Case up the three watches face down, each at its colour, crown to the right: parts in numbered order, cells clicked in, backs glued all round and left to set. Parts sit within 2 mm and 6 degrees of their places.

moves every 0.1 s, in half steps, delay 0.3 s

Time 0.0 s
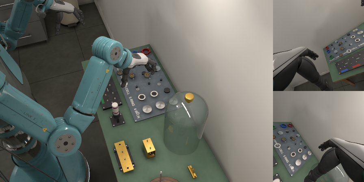C551 R493675410500600500583500556096t515488623i521606624m504606625e439666346 L423669477500600500417500444096t515512623i521394624m504394625e355674470

hold
R500494500
R500484500
R500466500
R500446500
R500434500
R500430500
R500442500
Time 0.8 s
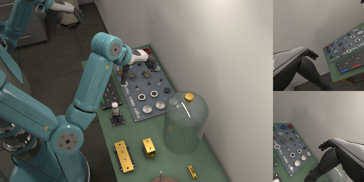C551 R493670410500600500583500556096t515488623i521606624m504606625e441664346 L423669477500600500417500444096t515512623i521394624m504394625e355674470

R500462500
R500480500
hold
hold
hold
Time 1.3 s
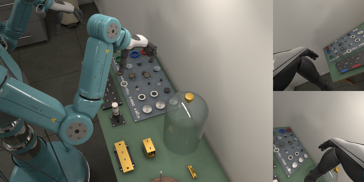C551 R493655410500600500583500556096t515488623i521606624m504606625e449658351 L423669477500600500417500444096t515512623i521394624m504394625e355674470

B501496497
B505486488
B509472477
B513459467
B515450460
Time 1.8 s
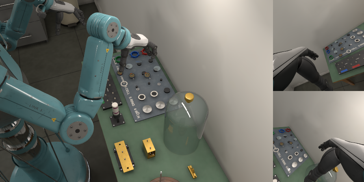C551 R494654408500600500583500556096t515488623i521606624m504606625e450658351 L424669476500600500417500444096t515512623i521394624m504394625e356674469

B516446455
B517445455
B516448457
B514455463
B510466471
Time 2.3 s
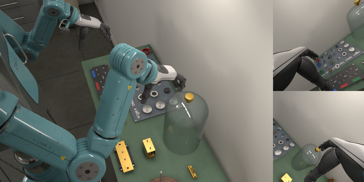C551 R514655370500600500590500543096t515488623i521606624m504606625e461658323 L455669447500600500410500457096t515512623i521394624m504394625e383674453

B506478482
B503492493
hold
hold
hold
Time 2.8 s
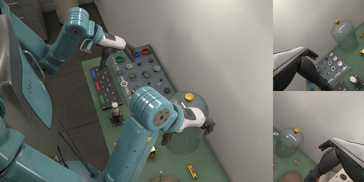C551 R525655339500600501594500533096t515488623i521606624m504606625e468658295 L476669422500600500406500467096t515512623i521394624m504394625e407674434

hold
hold
hold
hold
hold
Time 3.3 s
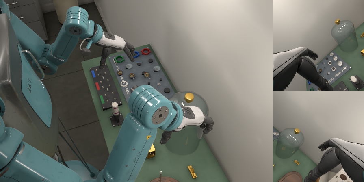C551 R525655340500600500594500533096t515488623i521606624m504606625e468658295 L475669423500600500406500467096t515512623i521394624m504394625e407674434

hold
E508497
E531489
E564478
E596467
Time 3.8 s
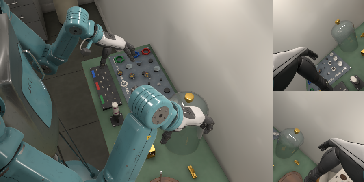C551 R525655340500600500594500533096t515488623i521606624m504606625e468658295 L475669423500600500406500467096t515512623i521394624m504394625e407674434

E617460
E621459
E608463
E580472
hold
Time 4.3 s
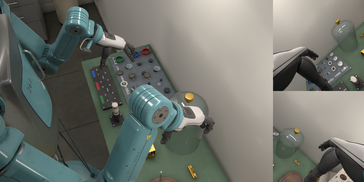C551 R525655340500600500594500533096t515488623i521606624m504606625e468658295 L475669423500600500406500467096t515512623i521394624m504394625e407674434

hold
hold
hold
hold
hold
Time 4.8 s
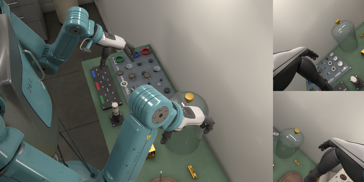C551 R525655340500600500594500533096t515488623i521606624m504606625e468658295 L475669423500600500406500467096t515512623i521394624m504394625e407674434

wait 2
L504506502501506502500
L511516507507514505500
L519528513512526508500e504494536
L526542522514536514500e503488554
L530554533515542518500e504484567
L528562547514548520500e501478577
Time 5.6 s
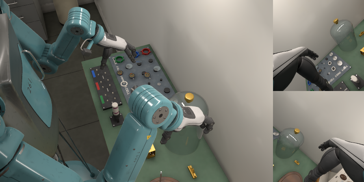C551 R525655340500600500594500533096t515488623i521606624m504606625e468658295 L476670424498600502404499472096t515512623i521394624m504394625e407674435

L525568565508550522500e498472585
L521568584502546522500e494464590
L516560604495540519500e490454594
L510548619490532516500e487446594
L506530633485522507500e482442591
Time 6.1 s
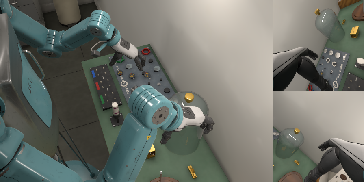C551 R525655340500600500594500533096t515488623i521606624m504606625e468658295 L483685435485597518402483510096t515512623i521394624m504394625e408668454

L503510641482512500500e477440584
L501490645481502493500e473436574
L500474643483494486500e470438564
L497464638486490480500e469444554
L494458624491488479500e470450543
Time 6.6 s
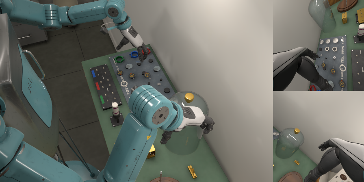C551 R525655340500600500594500533096t515488623i521606624m504606625e468658295 L485696468479597514411475537096t515512623i521394624m504394625e405654478

L494458606493486480500e476458533
L494466580496488483500e479470522
L495478551498492488500e486482514
L496488524
L499498506
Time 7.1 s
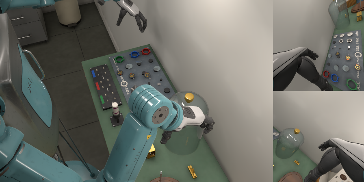C551 R525655340500600500594500533096t515488623i521606624m504606625e468658295 L485686502495600501405495531096t515512623i521394624m504394625e397639491

hold
hold
hold
R500504500 L500504500
R500516500e502514496 L500516500e502524496
R500532500e505530493 L500532500e502546496
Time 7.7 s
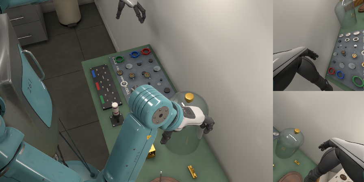C551 R525655340500600500594500533096t515488623i521606624m504606625e468658295 L484683509500600500404500528096t515512623i521394624m504394625e396637493

R501546502e505542493 L500548497e502556496
R503554500e499546493 L502554499e502556496
R500552500e499546493 L500552500e503554497
R500544500e505542496 L500544500e503550500
R500540500e506540498 L500540500e501546502
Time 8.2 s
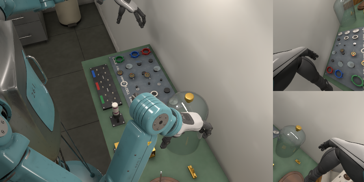C551 R525663340500600500594500533096t515488623i521606624m504606625e468664294 L485692509500600500404500528096t515512623i521394624m504394625e396645493

R500538500e506540498 L500540500e501546502
R500540500e507540496 L500540500e501546502
R500540500e507540496 L500540500e500546503
R500540500e507540496 L500538500e500546503
R500538500e509538495 L500536500e500546503
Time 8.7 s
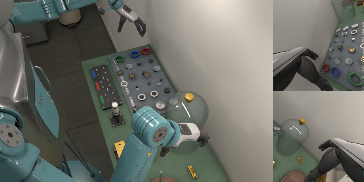C551 R525675340500600500594500533096t515488623i521606624m504606625e468675293 L485704509500600500404500528096t515512623i521394624m504394625e396659492

R499530498e513536497 L500530500e499544506
R497516500e513522497 L498516501e498530504
R500502500 L498504501e498512501
L500498500
hold
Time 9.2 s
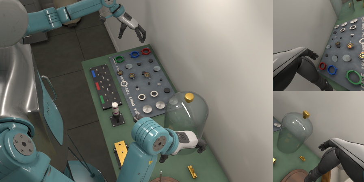C551 R525685340500600500594500533096t515488623i521606624m504606625e471686292 L485713509500600500404500528096t515512623i521394624m504394625e396671493

R500504500
L500502500
Lm500501500
Li498500500m500515500
Li496500500m500547485
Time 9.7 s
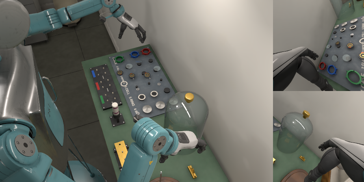C551 R525684340500600500594500533096t515488623i521606624m504606625e472687291 L485713509500600500404500528096t515512623i521394624m504394625e396673493

Li495500500m501555465
Lm502541453
Li498500500m502518464
hold
hold
hold
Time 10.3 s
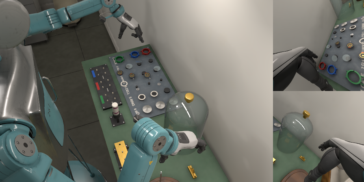C551 R525684340500600500594500533096t515488623i521606624m504606625e472687291 L484713509500600500404500528074t515512623i516395624m505451592e396673493

L502506499500506500500t500495501i500505501
L503512497500512500500t500489501i500511501
L505516496500516500500t500487501i500511501
L505518496500516500500t500489499i499512496
L506518495500516500500t500490493i500513487
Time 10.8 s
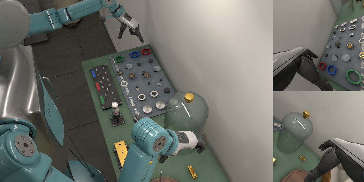C551 R525684340500600500594500533096t515488623i521606624m504606625e472687291 L485713509500600500404500529070t515511623i516396624m506457575e397673493

L505518496500518500500t500488486i501514483
L506518498500518500500t500489484i500507489
L506516498500518500500t500496491i500503494
L503516497500516500500t499499497i499499500
L505518496500516500500t500496500i501504499m500500498
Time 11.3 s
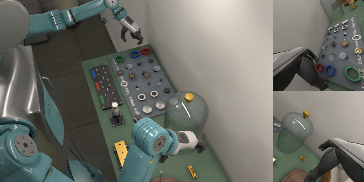C551 R525684340500600500594500533096t515488623i521606624m504606625e472687291 L486718508500600500410500544038t516491618i516420613m506457575e401673492

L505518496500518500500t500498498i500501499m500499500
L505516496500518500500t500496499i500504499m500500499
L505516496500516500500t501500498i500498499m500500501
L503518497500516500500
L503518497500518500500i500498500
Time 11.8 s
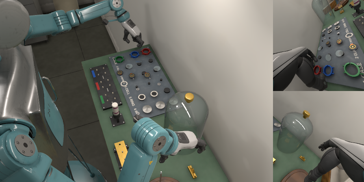C551 R525684340500600500594500533096t515488623i521606624m504606625e472687291 L487723507500600500418500558028t515483609i516424608m506457573e408673490

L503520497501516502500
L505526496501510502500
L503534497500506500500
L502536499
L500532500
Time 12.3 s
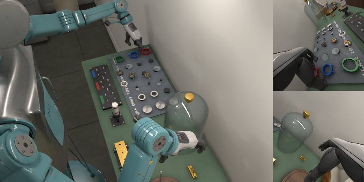C551 R525684340500600500594500533096t515488623i521606624m504606625e472687291 L488727506500600499428500570029t516483607i516423607m506457574e415671487

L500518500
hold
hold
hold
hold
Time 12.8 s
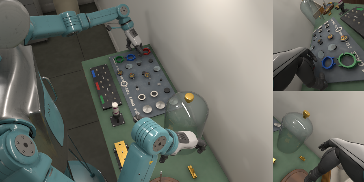C551 R525684340500600500594500533096t515488623i521606624m504606625e472687291 L488735506500600499430500572029t516483607i516423608m506457574e420671485

L500486500
L499470498502502499500
L494466492503512497500
L487472487502526496500
L483484483503542495500
L482496481505550491500
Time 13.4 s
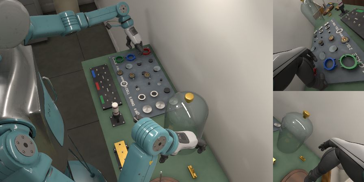C551 R525684340500600500594500533096t515488623i521606624m504606625e472687291 L488731506501600500431500573029t516483607i516423608m506457574e418671486

L482512481504544492500
L484524484503532495500
L492532491502516499500
L497534497
L502520499500500500500
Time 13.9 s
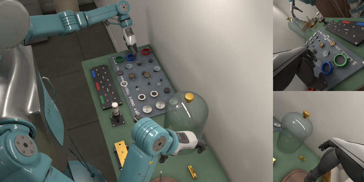C551 R525684340500600500594500533096t515488623i521606624m504606625e472687291 L484730501508600503462500593029t516483607i516423608m506457574e417671486

L500506500
hold
hold
hold
L500508500
L498514501500498500500
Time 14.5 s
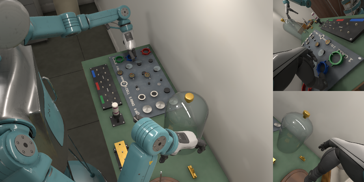C551 R525684340500600500594500533096t515488623i521606624m504606625e472687291 L483735500508600503467500594029t516483607i516423608m506457574e419672485

L500516500500496500500
L500514500500496500500
L500510500
L500504500500498500500
hold
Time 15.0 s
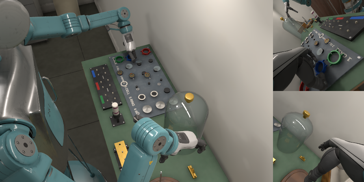C551 R525684340500600500594500533096t515488623i521606624m504606625e472687291 L483738500508600503465500594029t516483607i516423608m506457574e419672484

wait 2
Lt500495500i500505500
hold
Li500505500
Lt500501500i500501500
Lt500499499i500502499m500500499
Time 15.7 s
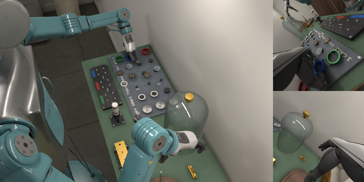C551 R525684340500600500594500533096t515488623i521606624m504606625e472687291 L483739500508600503464500593028t516483607i516424608m506457574e419673484

Lt500496498i501504498m500500497
Lt501495499i501505498
Lt501495499i501506498m500500497
Lm500500497
Lt500495499m500500497
Li501504499m500500497
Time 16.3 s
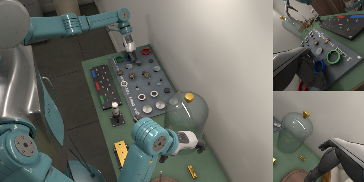C551 R525684340500600500594500533096t515488623i521606624m504606625e472687291 L483739500508600503464500593023t516480606i517427607m506457572e419673484

L500496500t500498500i500502500m500500497
L500490500m500500497
L497474500m500499498
L496450498m500499500
L480448488
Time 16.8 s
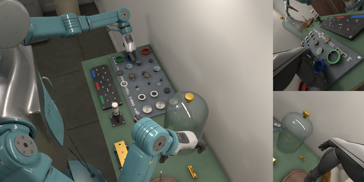C551 R525684340500600500594500533096t515488623i521606624m504606625e472687291 L483739500508600503464500593023t517480606i517427607m506456567e419673484

L450464468e409520529
L428480454
L414490444t500497499i501504499m500500499
L408498439t500496499m500500498
L404500437499498498500i501505499
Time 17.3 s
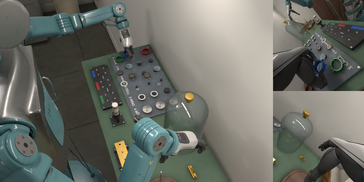C551 R525684340500600500594500533096t515488623i521606624m504606625e472687291 L478729497508600504464500593024t517480607i516427608m506455566e407675489

L406502440t500495498m500500498
L425512450i501506498
L448524465t500494499i501507498
L475532482m500499499
L492530494t500495499i500506498
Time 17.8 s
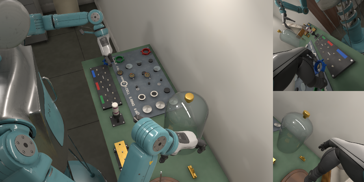C551 R525684340500600500594500533096t515488623i521606624m504606625e472687291 L454727482509600504463499593023t517480606i517427608m506455564e375675493

L500520500t500497499i500504499
Li500503499m500501502
Lm500501503
hold
hold
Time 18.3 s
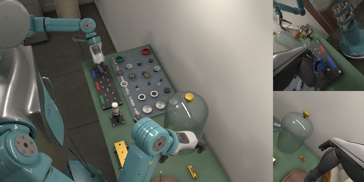C551 R525684340500600500594500533096t515488623i521606624m504606625e472687291 L447734477509600503463500593024t517479607i517428608m506454563e368675491

L500504500500502503500
L500508500500504503500
L500512500
L500512500498502501500
L500510500
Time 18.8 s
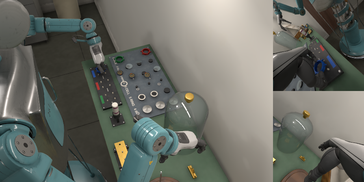C551 R525684340500600500594500533096t515488623i521606624m504606625e472687291 L447734477508600503463500593023t517479606i516427608m506455566e369675491

L500508500
hold
L500502500t500498500m500500501
Lt500499500i500501500
Lt500501500i500499500m500500499
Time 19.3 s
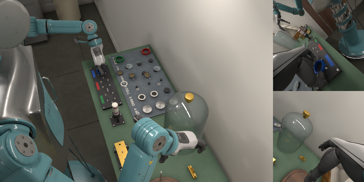C551 R525684340500600500594500533096t515488623i521606624m504606625e472687291 L447737477507600502465500594023t517479606i516427608m506455566e370677491

Lt500501500m500500499
Lt499502500i500498500
Lt498503500i499497500
Lt498503500
Lt500502500i500498500m500500502
Lm500501505
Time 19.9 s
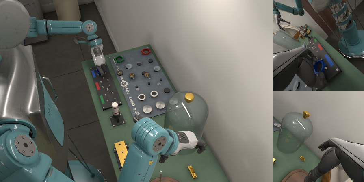C551 R525684340500600500594500533096t515488623i521606624m504606625e472687291 L447737477507600502465500594026t516481607i516425608m506455566e370677490

Lm500500506
Lm500500505
Lm500500504
hold
L500498500
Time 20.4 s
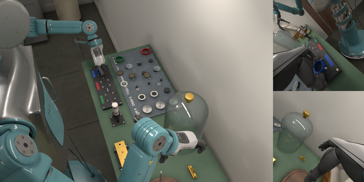C551 R525684340500600500594500533096t515488623i521606624m504606625e472687291 L447737477507600502465500594030t516484607i516422608m506456571e370677490

L500486500
L501470502
L509462508500494500500
L518462516500484500500
L524474522498468501500
L526488525497452503500
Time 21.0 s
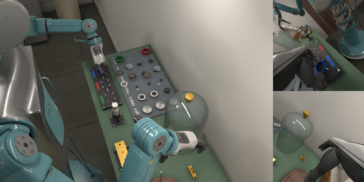C551 R525684340500600500594500533096t515488623i521606624m504606625e472687291 L447734477507600503465500594030t516484607i516422608m506456574e369676491

L525496526497444503500
L525498526497442500500
L526500525497442500500
L526500525497442500500
L526500525498442501500
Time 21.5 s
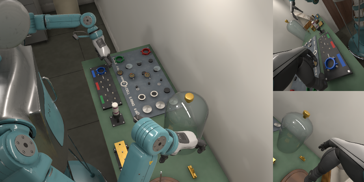C551 R525684340500600500594500533096t515488623i521606624m504606625e472687291 L453728483505600503436501577030t516484607i516422608m506456574e368674492

L526500525497442503500
L526500525496442501500
L527500527497440500500
L527502527498440501500
L526504525498444501500
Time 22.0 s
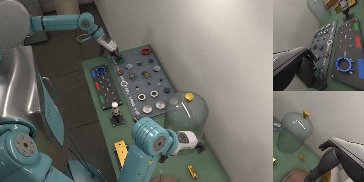C551 R525684340500600500594500533096t515488623i521606624m504606625e472687291 L460728490502600502406501533030t516484607i516422608m506456574e366675491

L524514522498456501500
L518524519498470501500
L509532511500484500500
L504530505
L500520500
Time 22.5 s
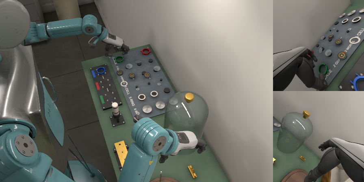C551 R525684340500600500594500533096t515488623i521606624m504606625e472687291 L467730496500600500401500483030t516484607i516422608m506456574e371683486

L500508500500500500500
hold
hold
hold
L499510498500498500500
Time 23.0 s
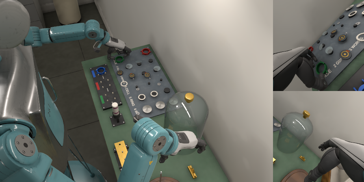C551 R525684340500600500594500533096t515488623i521606624m504606625e472687291 L468736498500600500403500476030t516484607i516422608m506456574e373687483

L499520498500496500500
L499518498
L500508500
hold
hold
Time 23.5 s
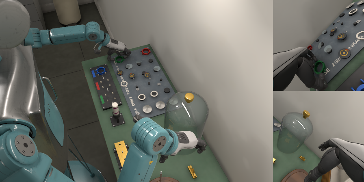C551 R525684340500600500594500533096t515488623i521606624m504606625e472687291 L468738498500600500403500474030t516484607i516422608m506456574e373688482

Lt500498500i500503500
Lt501495500i501505500
Li501505500
Lt501495500i501505500
Lt500500499i500501499
Lt500498499i500503499m500500499
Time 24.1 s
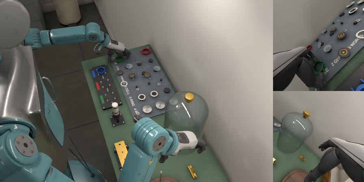C551 R525684340500600500594500533096t515488623i521606624m504606625e472687291 L468739498500600500403500474025t516481607i517426608m506456574e373688482

Lt500496499i500505498m500500497
Lt500495499
Lt500494499i501506498m500500497
Li501506498m500500497
Lm500500497
Lm500500497
hold
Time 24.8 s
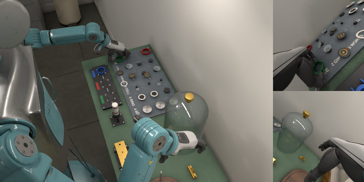C551 R525684340500600500594500533096t515488623i521606624m504606625e472687291 L468739498500600500403500474023t516480606i517428607m506456571e373688482

Lm500500497
L500494500
L500484500m500500497
L500466500
L499450493
